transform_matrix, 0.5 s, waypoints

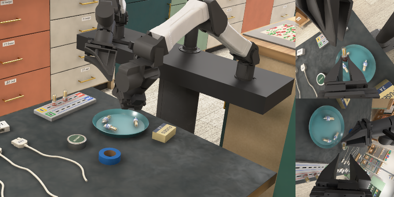R 495 54 149, 66 41 -63, 46 45 77, 32. L 513 95 112, -9 -62 -78, -88 41 -23, 15. Camera 1528 945 697, -74 -53 -41, -61 79 8
right matrix: -0.596 0.459 0.659 0.495 0.795 0.448 0.409 0.054 -0.107 0.768 -0.632 0.149; gripper: 0.032
left matrix: -0.458 -0.884 -0.088 0.513 -0.668 0.408 -0.622 0.095 0.586 -0.226 -0.778 0.112; gripper: 0.015

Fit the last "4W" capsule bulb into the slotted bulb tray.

right matrix: -0.586 0.467 0.662 0.489 0.801 0.457 0.387 0.066 -0.122 0.757 -0.642 0.134
left gripper: 0.011
